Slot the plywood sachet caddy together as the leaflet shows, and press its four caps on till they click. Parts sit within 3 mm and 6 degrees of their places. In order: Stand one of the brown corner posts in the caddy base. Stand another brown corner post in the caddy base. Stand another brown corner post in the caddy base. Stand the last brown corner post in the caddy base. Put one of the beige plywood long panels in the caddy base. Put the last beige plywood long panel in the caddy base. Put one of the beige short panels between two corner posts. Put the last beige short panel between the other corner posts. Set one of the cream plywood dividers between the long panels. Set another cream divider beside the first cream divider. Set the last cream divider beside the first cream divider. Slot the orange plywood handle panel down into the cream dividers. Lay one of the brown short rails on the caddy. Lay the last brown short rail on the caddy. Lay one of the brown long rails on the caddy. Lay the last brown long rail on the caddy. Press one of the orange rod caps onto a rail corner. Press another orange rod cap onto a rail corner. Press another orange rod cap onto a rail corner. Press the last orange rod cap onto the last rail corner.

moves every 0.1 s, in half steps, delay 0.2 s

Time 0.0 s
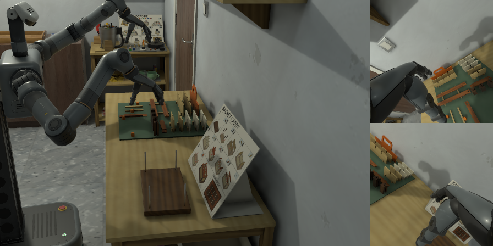C524 R462649647500600500595500531096t517487622i529606624m506607625r482607621e390657586 L440614770499600500405499468096t517513622i529394623m506393625r482393621e350613803

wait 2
Lr501511502
Lr504542495
Lr505563468
Lr504552450
Lr501524456
hold
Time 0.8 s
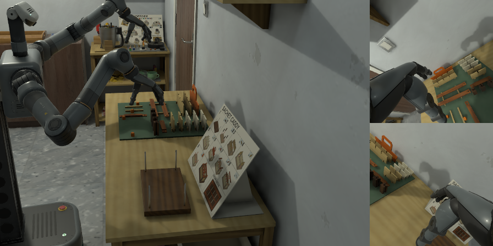C524 R462649647500600500595500531096t517487622i529606624m506607625r482607621e390657586 L440614770499600500405499468096t517513622i529394623m506393625r487449604e350613803

Lr500501493
Lm500501500r500499495
L503504491t500494502i499506501m500506500
L512512477t500489502i499511501m500512500
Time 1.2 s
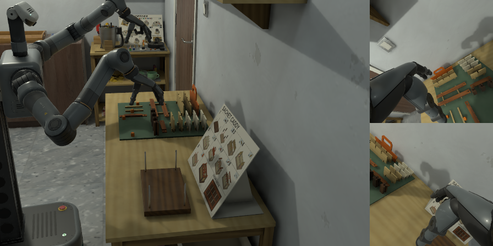C524 R462649647500600500595500531096t517487622i529606624m506607625r482607621e390657586 L440614770499600500405499468096t517513622i529394623m506393625r487461570e350613803

L523528457500502500500t500488501i499511501m500512500
L531550439t500488500i499512500m500512500
L538570424500504500500t500490500i499512500m500512500
L540582416500506500500t500488500i499511500m500512500
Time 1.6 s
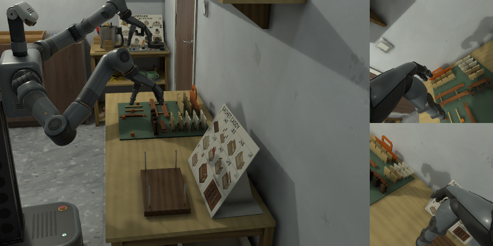C524 R462649647500600500595500531096t517487622i529606624m506607625r482607621e390657586 L443619764499600500405499469079t517501624i528406625m506405625r487459567e355615800

L540588416501506498500t500487500i499511500m500512500
L540592418501506498500t500489500i499512500m500512500e540534469
L539594420500506500500t500490500i500505500m500505500e539532465
L538598424498506499500t500498500i500505500m500505500e538536462
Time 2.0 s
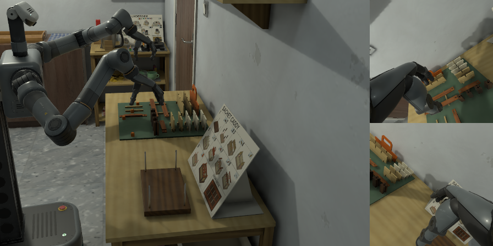C524 R462649647500600500595500531096t517487622i529606624m506607625r482607621e390657586 L452637746499600500404499473050t517487624i527420625m506420625r487459567e365622794

L536602430499506497500t500498500
L532606435501508498500t500500499m500501500
L527610444501506498500t500490498i500506499m500505499r500500498
L524614453499506497500t500498500i500501500m500501500r500501500
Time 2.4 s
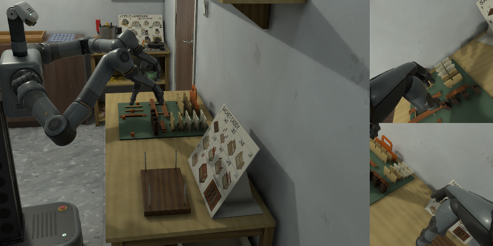C524 R462649647500600500595500531096t517487622i529606624m506607625r482607621e390657586 L460658730499600500403500477038t517482624i526427625m506427625r487459567e373631785

L518610466t500494499i500503499m500504499r500500499e509546478
L511596480t500503501i500497500m500498500r500500501
L504572493
L501550498500502500500
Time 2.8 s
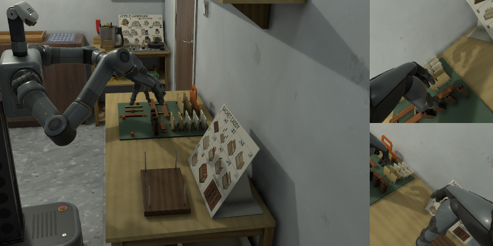C524 R462649647500600500595500531096t517487622i529606624m506607625r482607621e390657586 L465682720500600500402500481030t517476623i526430624m506430624r487460566e375641779

L500528500
L500516500
L499508502
hold
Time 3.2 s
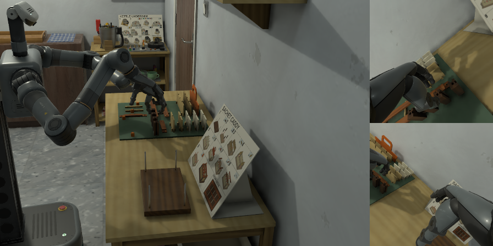C524 R462649647500600500595500531096t517487622i529606624m506607625r482607621e390657586 L465692720500600500402500482035t517479624i526427624m506427624r487460567e375644779

hold
L500500500
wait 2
L500502500
L499518502
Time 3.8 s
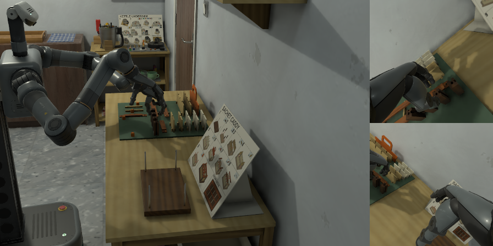C524 R462649647500600500595500531096t517487622i529606624m506607625r482607621e390657586 L465693720500600500402500482035t517479624i526427624m506427624r487460567e375645779

L499536502
L500540500
L500532500
L500522500
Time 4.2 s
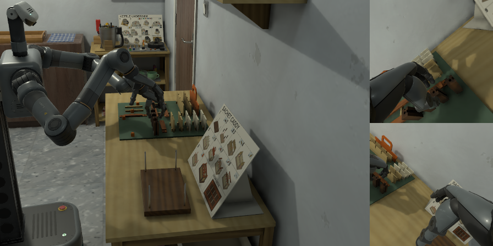C524 R462649647500600500595500531096t517487622i529606624m506607625r482607621e390657586 L465699720500600500402500482035t517479624i526427624m506427624r487460567e375648778

L500510500
L500502500
hold
hold
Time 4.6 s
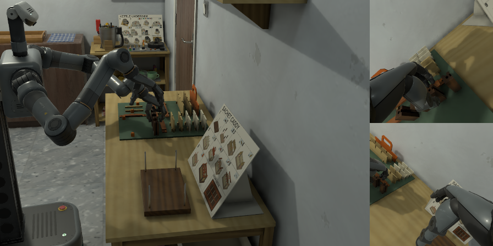C524 R462649647500600500595500531096t517487622i529606624m506607625r482607621e390657586 L465702720500600500402500482035t517479624i526427624m506427624r487460567e374649778

Lt500496500i500502500m500502500
Lt500494500i500504500m500504500
hold
Lt500495500i500504500m500504500
Lt500496500i500504500m500504500
Lt500496500i500504500m500504500
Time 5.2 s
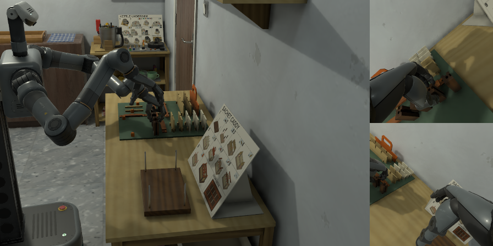C524 R462649647500600500595500531096t517487622i529606624m506607625r482607621e390657586 L465702720500600500402500482025t517473624i525431624m506431624r487460567e374649778

Lt500501500i500504500m500504500
Lt500498499i500501500m500501500
Lt500492498i500502499m500501499r500500499
Lt501486497i500503499m500503499r500500497
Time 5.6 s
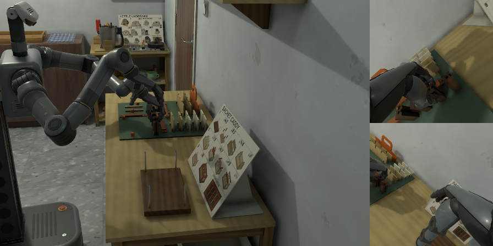C524 R462649647500600500595500531096t517487622i529606624m506607625r482607621e390657586 L465702720500600500402500482022t517473624i525435625m506435624r487460567e374649778

L500498500t501486496i500505498m500505498
L500488500i500506499m500506498r500500497e501490503
L500472500i499507499m500507498r500500497e503482505
L498454499r500500497e502476507
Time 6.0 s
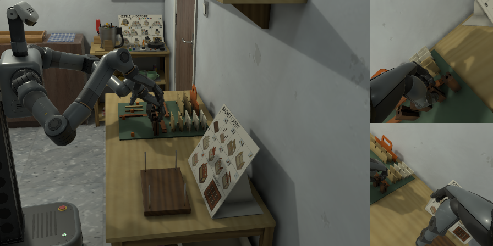C524 R462649647500600500595500531096t517487622i529606624m506607625r482607621e390657586 L465701720500600500402500482019t517470623i525434624m506434624r487460564e374648778

L497436501i499507498r500500497e502472507
L490412511e496462518
L476396522r500499497e487454532
L459396541e474456548
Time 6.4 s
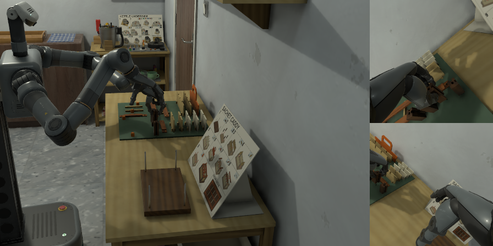C524 R462649647500600500595500531096t517487622i529606624m506607625r482607621e390657586 L464687721500600500402500482019t517470623i525434625m506434624r487460560e375642781

L441404558499496502500e462460559
L427420573499482502500r500499498e452466562
L424436578499466502500e449470557
L426452577499452502500
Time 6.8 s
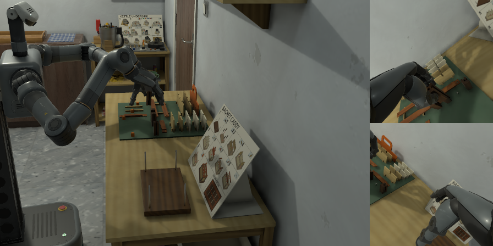C524 R462649647500600500595500531096t517487622i529606624m506607625r482607621e390657586 L453666732500600500403500476019t517470623i525435624m506434624r487458557e367634792

L430464572499444502500
L431474570501440503500
L431482570501442503500e461460527
L431492570502448501500e448436531
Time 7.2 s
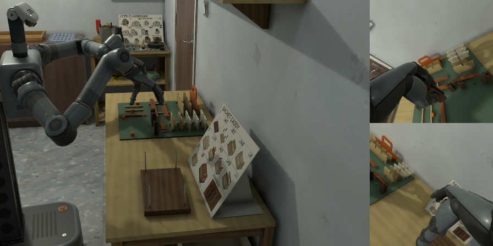C524 R462649647500600500595500532096t517487622i529606624m506607625r482607621e391657586 L437658748500600500419500441019t517470623i525435624m506434624r486458556e358630801

L434502567500454500500e440432529
L452518549499472502500e453464520
L476524528
L492520512501498503500
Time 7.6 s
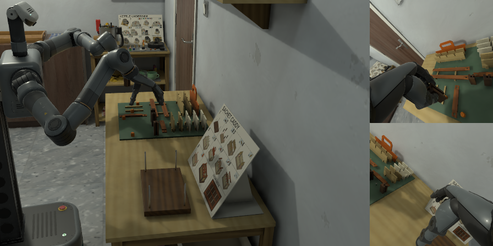C524 R462649647500600500595500532096t517487622i529606624m506607625r482607621e390657586 L424658761501600500441500419019t517470623i525435624m506434624r486458556e346618807

hold
hold
L498500499
Lt502488497r500499500
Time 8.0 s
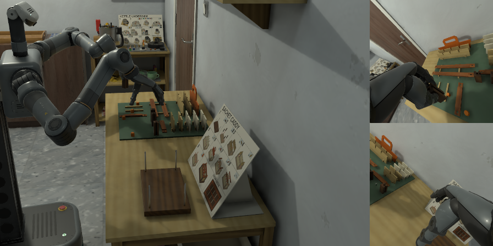C524 R462649647500600500595500531096t517487622i529606624m506607625r482607621e390657586 L423660762500600500442500419019t517470623i525435624m506434624r486458556e345619808

B500500497
B500500490
B500500482
B500500474
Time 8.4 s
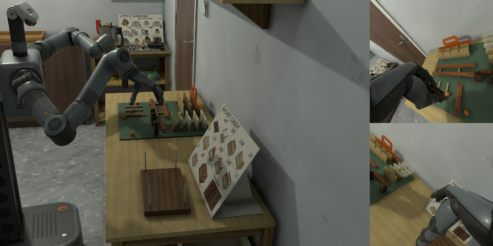C524 R461649646500600500595500531096t517487622i529606624m506607625r482607621e389657585 L423661761500600500441500419019t517470623i525435624m506435624r486457556e346619807

R499500496 L501498496 B500500468
B500500461
L501500498 B500500455
B500500450
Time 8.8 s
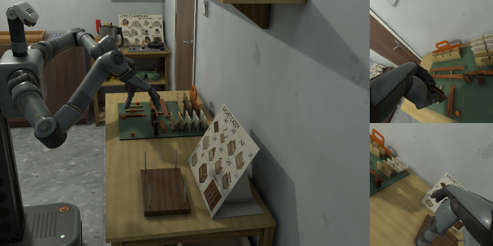C524 R457649631500600500598500522096t517487622i529606623m506607625r482607621e380657578 L430660750500600500434500425019t517470623i525435624m506435624r486457556e357619803

B500500445
R498500499 B500500440
B500500434
B500500430
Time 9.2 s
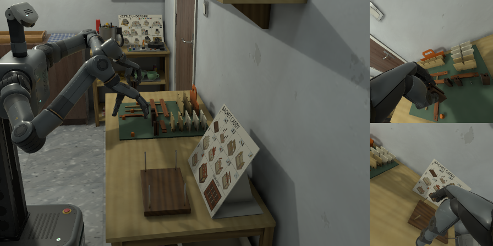C524 R446649608500600500600500505096t517487622i529606623m506607625r482607621e361657568 L439661729500600500422500437019t517470623i525435624m506435624r486457556e376619794

R499498497 L499498497 B500500426
B500500423
B500500419
L500500500 B500500417
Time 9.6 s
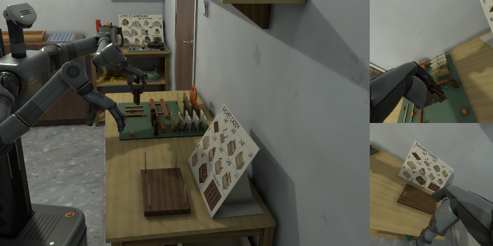C524 R426649579500600500599500484096t517487622i529606623m506607625r482607621e335657559 L446661700500600500411500455019t517470623i525435624m506435624r486457556e398619776

B500500416
B500500415
B500500414
B500500414
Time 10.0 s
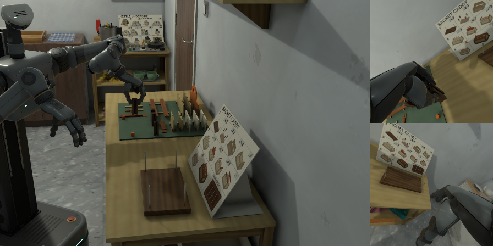C524 R396649553500600500591500460096t517487622i529606623m506607625r482607621e303657557 L446661665500600500402500479019t517470623i525435624m506435624r486457556e418619751

B500500416
B500500417
R499500502 B500500419
B500500422
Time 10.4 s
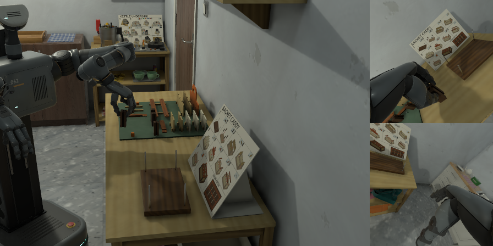C524 R361649536500600500578500438096t517487622i529606623m506607625r482607621e271657562 L436661631500600500400500504019t517470623i525435624m506435624r486457556e432619721

B500500425
B500500429
B500500433
B500500439
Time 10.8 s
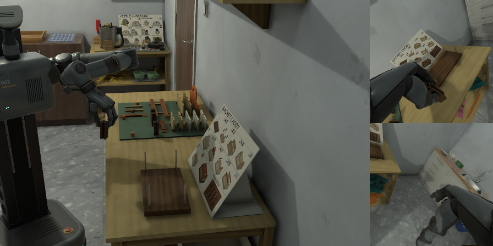C524 R325649528500600500562500422096t517487622i529606623m506607625r482607621e244657574 L421661604500600500404500527019t517470623i525435624m506435624r486457556e437619693

B500500444
R502500501 B500500449
L501500503 B500500455
B500500461
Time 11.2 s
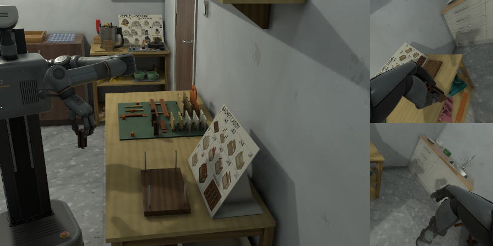C524 R298649527500600500548500412096t517487622i529606623m506607625r482607621e226657587 L405661586500600500410500543019t517470623i525435624m506435624r486457556e436619670

R502498501 B500500468
B500500475
B500500482
R504500501 L503500503 B500500489
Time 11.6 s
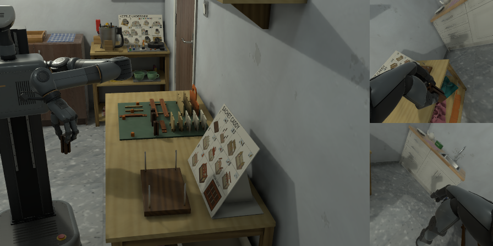C524 R282649529500600500539500408096t517487622i529606623m506607625r482607621e216657596 L395661577500600500415500552019t517470623i525435624m506435624r486457556e434619658

B501500495
B507500500
R501500498 B520500501
L502502494 B534500501
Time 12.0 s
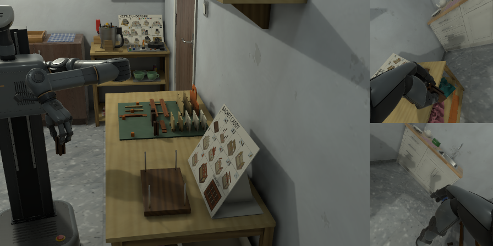C524 R280649529500600500537500407096t517487622i529606624m506607625r482607621e215657597 L393660575501600500416501554019t517470623i525435624m506435624r486457556e434619654

B546500501
B554500501
B559500501
B561500501
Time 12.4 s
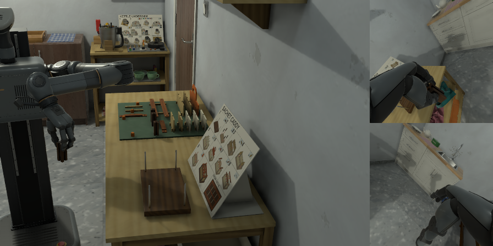C524 R287649511500600500537500407096t517487622i529606623m506607625r482607621e222657579 L400661557500600500416500554019t517470623i525435624m506435624r486457556e441619637

B558500500
Lt501488497m500507497 B552500500
B542500500
B531500500
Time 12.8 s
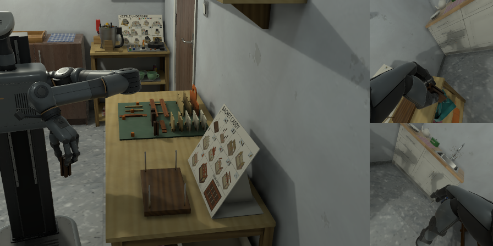C524 R296650488500600500537500407096t517487622i529606623m506607625r482607621e231657556 L409661533500600500416500554019t517471623i525435624m506435624r486457556e450619614

B516500500
B505500503
B499500511
B499500524
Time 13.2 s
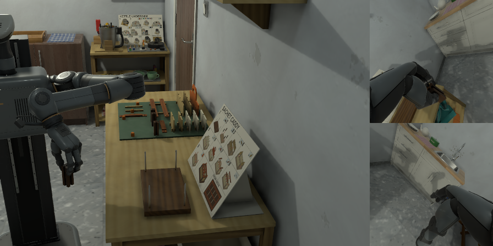C524 R300650480500600500537500407096t517487622i529606623m506607625r482607621e235657548 L413661525500600501415500553019t517471623i525435624m506435624r486457556e453619606

R504500501 L504500501 B500500538
R507502498 L506502500499498502500 B500500550
B500500559
B500500566
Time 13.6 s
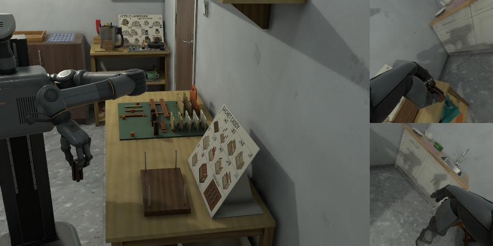C524 R315649478500600500546500411096t517487622i529606623m506607625r482607621e244657539 L423661535500600500410500544019t517471623i525435624m506435624r486457556e456619620

R501496503 B500500571
B500500575
L502500501 B500500578
B500500578
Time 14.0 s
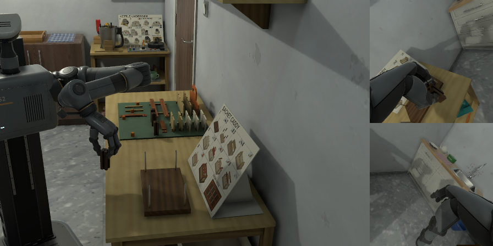C524 R349649479500600500564500423096t517487622i529606623m506607625r482607621e266657523 L442661557500600500403500524019t517471623i525435624m506435624r486457556e456619647

B500500575
B500500570
R498500499 B500500563
B500500554
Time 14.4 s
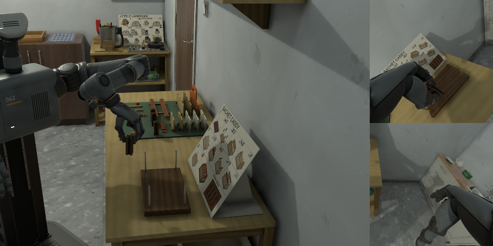C524 R383649488500600500579500439096t517487622i529606623m506607625r482607621e293657512 L457661585500600500400500502019t517471623i525435624m506435624r486457556e450619675

R498500499 B500500543
R496500499 L499500497 B500500532
B500500520
B500500508
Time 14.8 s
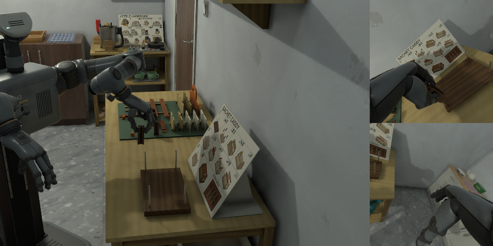C524 R403649497500600500587500451096t517487622i529606623m506607625r482607621e310657509 L462661603500600500401500488019t517471623i525435624m506435624r486457556e444619692

R497500497 L497498497
hold
hold
hold
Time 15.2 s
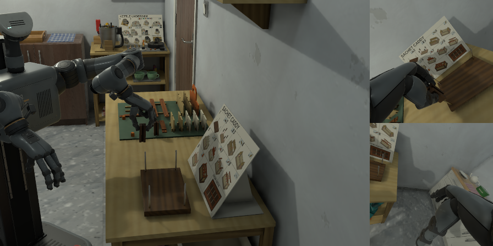C524 R405649498500600500588500452096t517487622i529606623m506607625r482607621e311657508 L462661605500600500401500487019t517471623i525435624m506435624r486457556e443619693

R501500503
hold
L500500500
hold
hold
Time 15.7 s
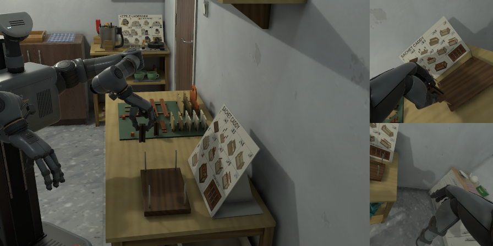C524 R404649498500600500588500452096t517487622i529606623m506607625r482607621e311657508 L463661605500600500401500487019t517471623i525435624m506435624r486457556e443619693

L506506513
L511514523500498500500
L511528525500496500500
L509536518500496500500
L506532508
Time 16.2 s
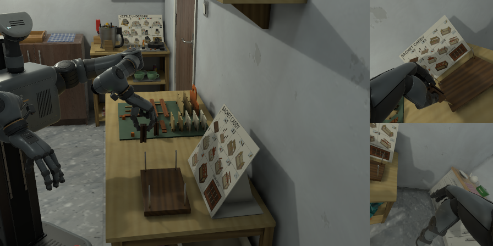C524 R405649498500600500588500452096t517487622i529606623m506607625r482607621e311657508 L464663608500600500401500486019t517471623i525435624m506435624r486457556e442620696

L501524503
L500516500
L500510500
L500506500
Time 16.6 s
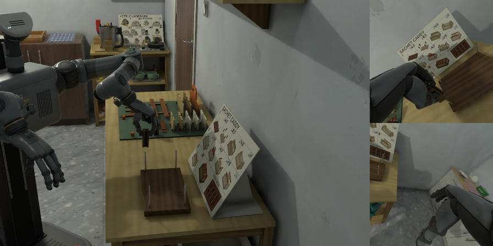C524 R405649498500600500588500452096t517487622i529606623m506607625r482607621e311657508 L465669609500600500401500484019t517471623i525435624m506435624r486457556e442623697

L500504500
hold
hold
hold
